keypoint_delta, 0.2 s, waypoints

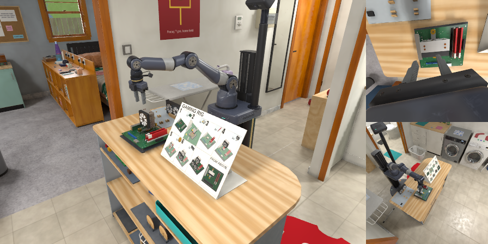R -256 441 1275, 4 99 12, 78 5 -63, 48. Base. Camera 666, -1 42 91, 100 2 0

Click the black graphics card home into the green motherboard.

R520494522492494511503500526 B500500500
